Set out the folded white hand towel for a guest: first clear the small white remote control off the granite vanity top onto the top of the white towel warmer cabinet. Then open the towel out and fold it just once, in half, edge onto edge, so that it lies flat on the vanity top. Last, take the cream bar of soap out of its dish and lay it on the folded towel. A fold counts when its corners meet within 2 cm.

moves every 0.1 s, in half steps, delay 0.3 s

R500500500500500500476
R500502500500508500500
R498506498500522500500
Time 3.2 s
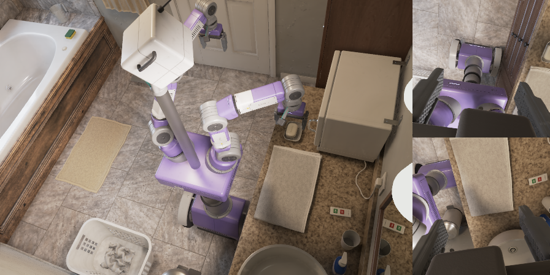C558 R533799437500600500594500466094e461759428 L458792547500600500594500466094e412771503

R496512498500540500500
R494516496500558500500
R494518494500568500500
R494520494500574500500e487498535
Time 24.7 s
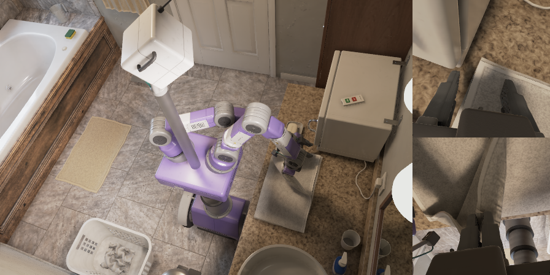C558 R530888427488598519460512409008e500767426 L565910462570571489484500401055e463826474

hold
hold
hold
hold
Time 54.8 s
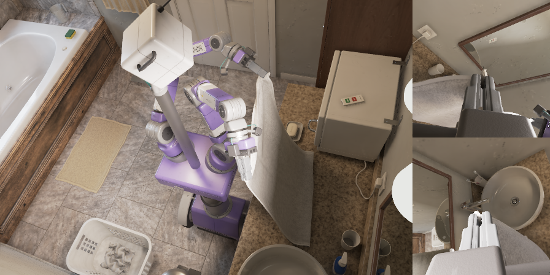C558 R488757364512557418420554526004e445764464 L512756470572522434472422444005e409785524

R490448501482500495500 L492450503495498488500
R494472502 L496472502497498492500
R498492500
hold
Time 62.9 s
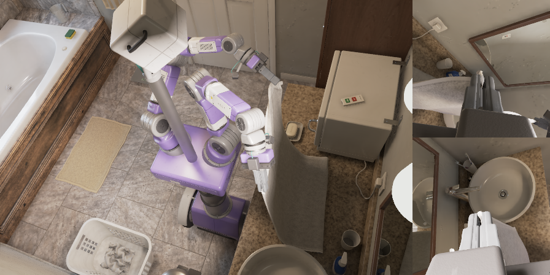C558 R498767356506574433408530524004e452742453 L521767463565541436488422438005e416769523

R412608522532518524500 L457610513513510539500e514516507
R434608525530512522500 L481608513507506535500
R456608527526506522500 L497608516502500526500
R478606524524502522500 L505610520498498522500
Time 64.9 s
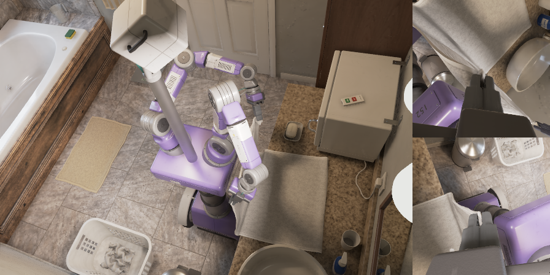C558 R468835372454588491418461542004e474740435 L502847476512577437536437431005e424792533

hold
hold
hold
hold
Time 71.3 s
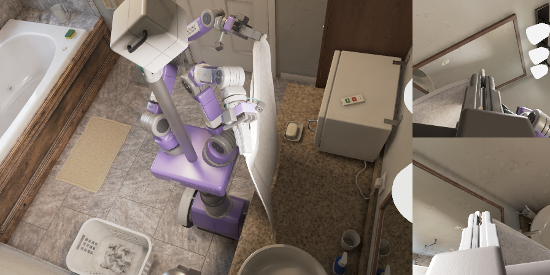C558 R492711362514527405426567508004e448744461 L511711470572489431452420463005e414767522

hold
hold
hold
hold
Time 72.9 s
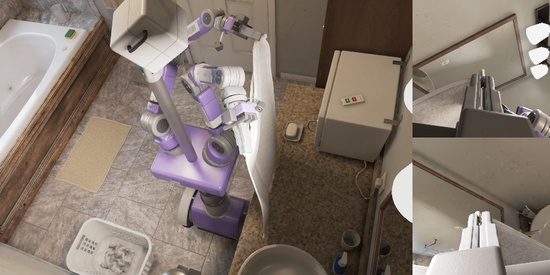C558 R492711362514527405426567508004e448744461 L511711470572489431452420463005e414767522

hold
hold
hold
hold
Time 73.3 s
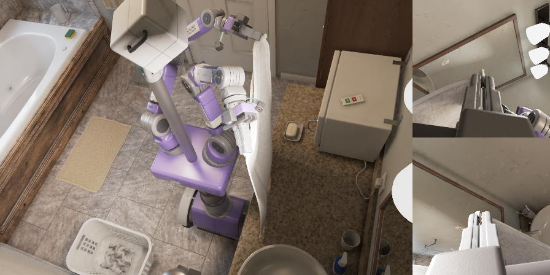C558 R492711362514527405426567508004e448744461 L511711470572489431452420463005e414767522

hold
hold
hold
hold
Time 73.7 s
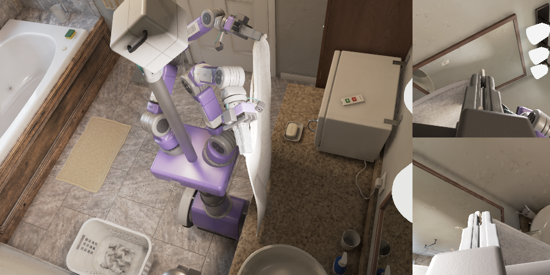C558 R492711362514527405426567508004e448744461 L511711470572489431452420463005e414767522

hold
hold
hold
R502500498 L502500500498500498500
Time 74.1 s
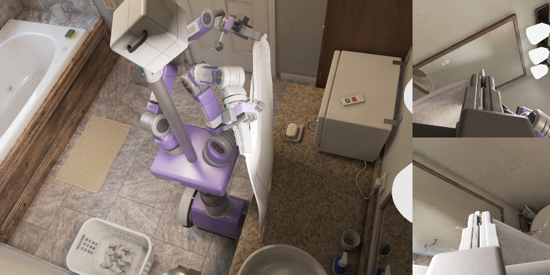C558 R492711362514527405426567508004e448744461 L511711470572489431452420463005e414767522

R512500497498496500500 L510500497496498498500
R529500492496492502500 L525498490494494496500
R560500480492488501500 L558498478489488491500
R591500467490484503500 L593500467483484489500
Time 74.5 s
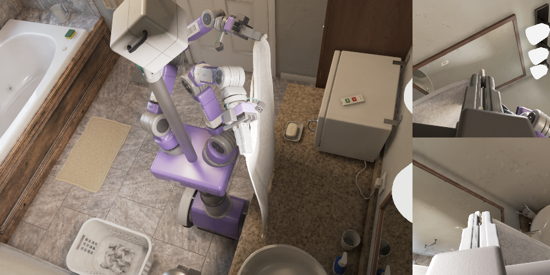C558 R492711361514527405426567508004e448744461 L511711470572488431452420464005e414767522

R626500453490480505500 L628502455475478486500
R650500447488476505500 L648502449471472484500
R646502449486476505500 L644500448473472482500
R626500455486478503500 L626498455475474484500
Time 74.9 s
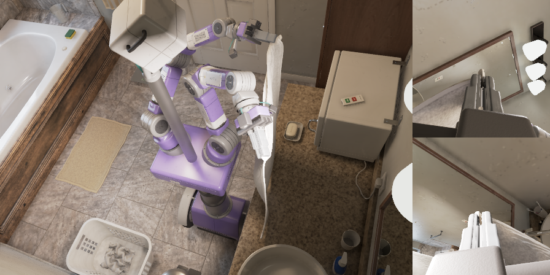C558 R507711356523523405425566497004e451742457 L526711465577477440450420467005e421768518

R576498474490484501500 L576498474483482491500
R525496492 L527498492492492495500
R486494505 L489494509
R471496510 L473498514
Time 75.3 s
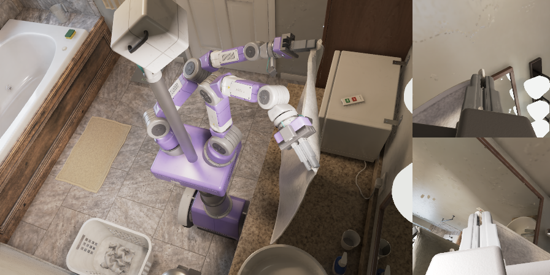C558 R538712346538516409424562480004e465739445 L556712453583459461447420472005e442772497

R463512509504502502500 L463512511504502504500
R455534507508504507500 L457532509511506509500
R441562510515506513500 L443562514521514518500
R427588517523510518500 L428590519528520528500
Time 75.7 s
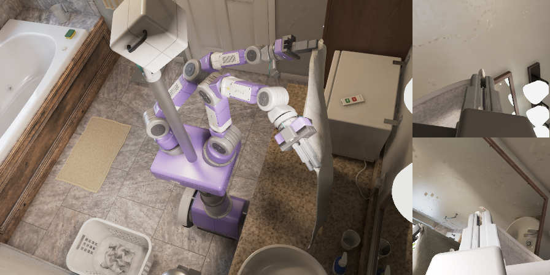C558 R535711347539515409425562478004e465739444 L553712454583458463447420472005e443771495

R414604522529514520500 L414606522536524535500
R408610521532516522500 L406612519539528539500e427504569
R404614519534516523500 L402614517539528541500e432506557
R404614519534518525500 L400616519539526541500e437502543
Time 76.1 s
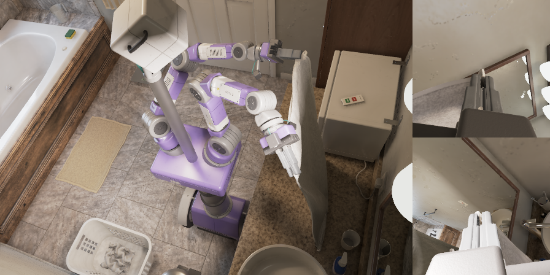C558 R519730350529534411416555494004e454741451 L538730459583484447459418461005e424768515

R402612521534522525500 L400614521531524542500e439502536
R400612523536526525500 L402614521523520544500e444504530
R402612521536528525500 L410614519519520545500
R404612519536528525500 L423616516519520545500
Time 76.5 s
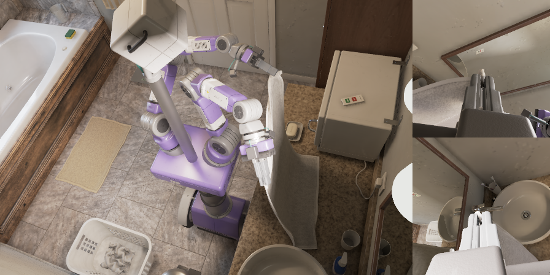C558 R501752354513556418410540514004e447743455 L519752462573519434473420447005e413769524

R406614517534528525500 L447616510519518546500
R410614517534528525500 L469614506519518546500
R431612517534522525500 L488614503515514539500e544516495
R453610515532516522500 L498614502512508533500e544524501
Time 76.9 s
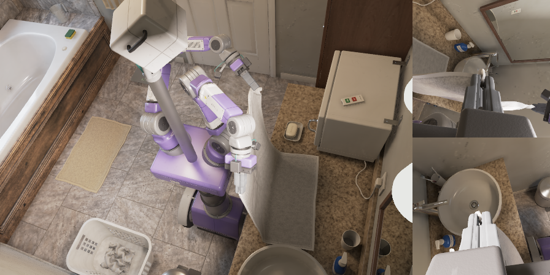C558 R479777359486576437410517540004e447743458 L501777466552549430491421439005e403770529

R475612518531508520500 L501614508506502529500e536528507
R493612520531502518500 L505612518502498524500e527532512
R503610520529500518500 L506612523503496520500e525538514
R509606521529500516500 L508612523503496520500e527540512
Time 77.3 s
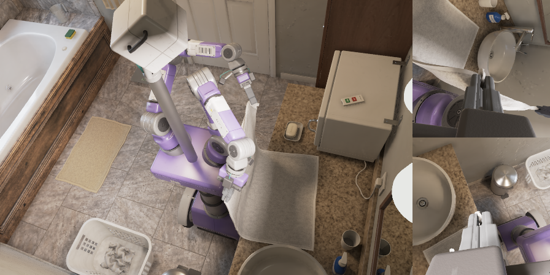C558 R465802363464585461416489554004e453741454 L499802467530567432507427432005e410774529

R508592521525500514500 L508612521503496520500e529542510
R508572521519500511500 L507610519501494520500e530540506
R507544521512500507500 L505598518501494518500e528540504
R507520521506500502500 L505582518501496514500e526538504
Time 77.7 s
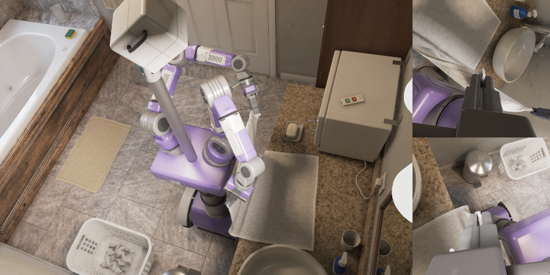C558 R466826367453586480419467549004e467739441 L501827471520571433520430431005e416782532

R505506516 L503556514501498510500e518526501
R503500508 L502530506e510512499
L500510502502500502500e504502498
Le502502500
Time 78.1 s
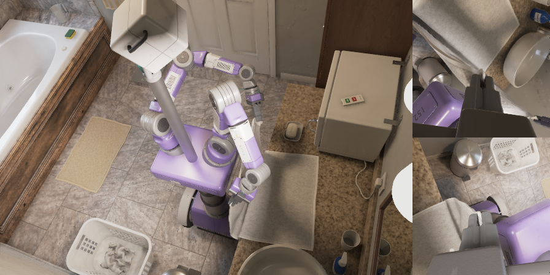C558 R467835372449585487421460546004e474740435 L502848475513574434531433432005e423792534

hold
hold
R500500500
L500500500
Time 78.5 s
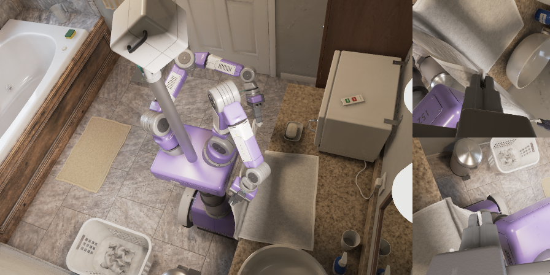C558 R468835372449585487421460546004e474740435 L502850475512574434532434432005e424793534

hold
hold
hold
hold
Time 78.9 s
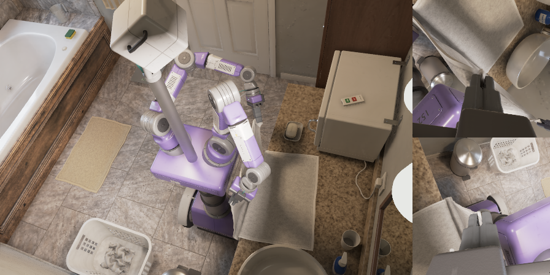C558 R468835372449585487421460546004e474740435 L502850475512574434532434432005e424793534

hold
hold
hold
hold
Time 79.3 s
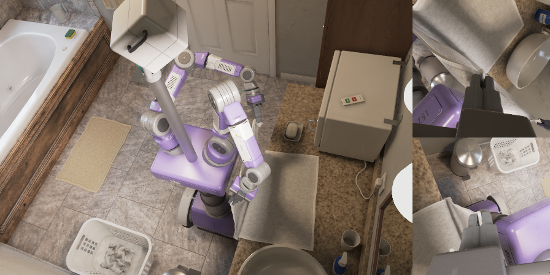C558 R468835372449585487421460546004e474740435 L502850475512574434532434432005e424793534

hold
hold
hold
hold
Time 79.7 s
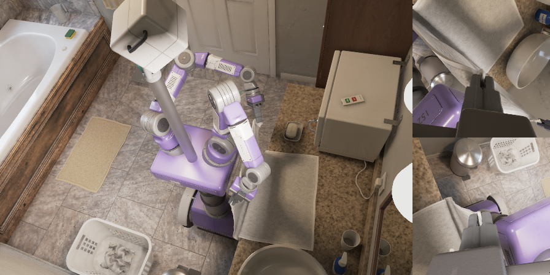C558 R468835372449585487421460546004e474740435 L502850475512574434532434432005e424793534

hold
hold
hold
hold
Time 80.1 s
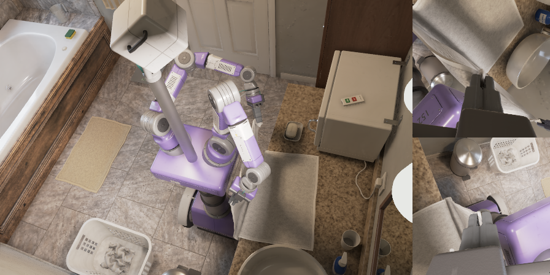C558 R468835372449585487421460546004e474740435 L502850475512574434532434432005e424793534

hold
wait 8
R500508500e500508498 L500508500e502504498
R500524500e500524498 L500524500e502520498
R500538500e502538498 L500538500e500538500
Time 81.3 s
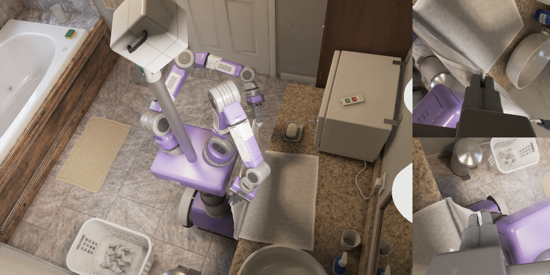C558 R468835372449585487421460546004e474740435 L502850475512574434532434432005e424793534

R500548500e506544496 L500548500e502546500
R500552500e508544495 L500552502e502546500
R500544500e502542496 L500546500e502542500
R500538500e500540498 L500540500e500538500
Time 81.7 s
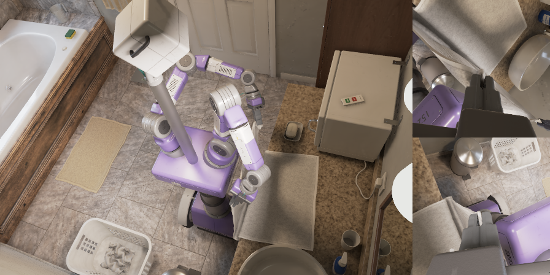C558 R468841372449585487421460546004e474744435 L502856475512574434532434432005e424798534

R500536500e500538500 L500534500e500536498
R500526500e494538506 L500524502e498532498
Re492522505 Le498516498
L500500500
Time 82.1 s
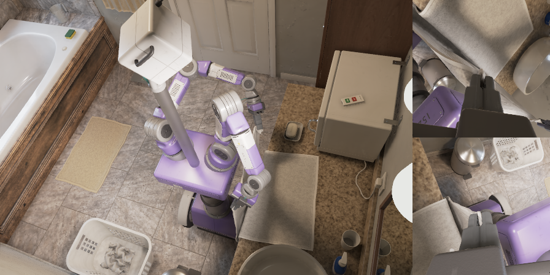C558 R468851372449585487421460546004e475753434 L502867475512574434532434432005e424807534

hold
hold
hold
hold
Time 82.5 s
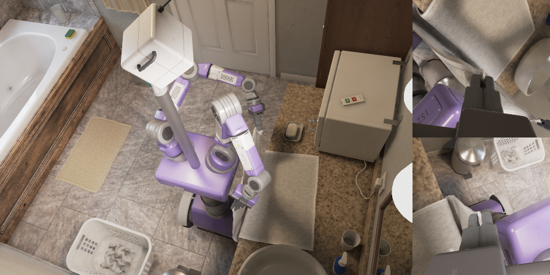C558 R468853372449585487421460546004e473758435 L502868475512574434531434432005e424811533

hold
hold
hold
hold
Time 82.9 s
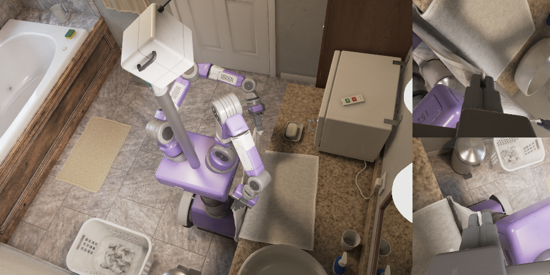C558 R468853372449585487421460546004e474758435 L502868475512574434532434432005e424812533

hold
hold
hold
hold
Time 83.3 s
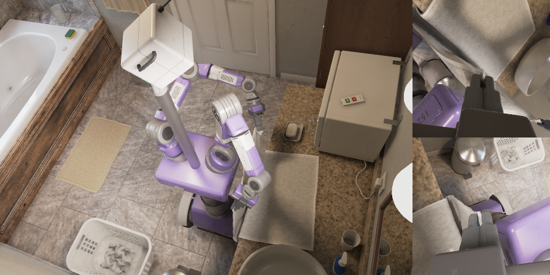C558 R468853372449585487421460546004e474758435 L502868475512574434532434432005e424812533

hold
hold
hold
hold
hold
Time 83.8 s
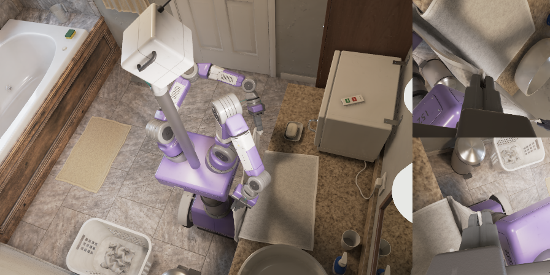C558 R468853372449585487421460546004e474758435 L502868475512574434532434432005e424812533

hold
hold
hold
hold
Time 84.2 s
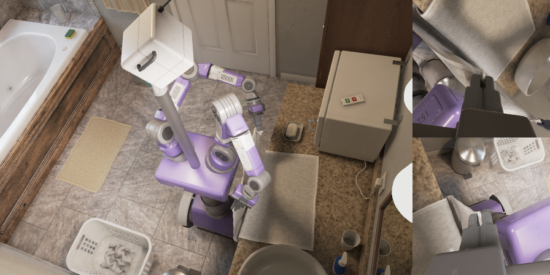C558 R468853372449585487421460546004e474758435 L502868475512574434532434432005e424812533

hold
R521502490503502508500 L521502493498496498500
R546504481505506516500 L545502485494492494500
R568506471504508524500 L566504477493488491500
R579506468504508526500 L574506473493486489500
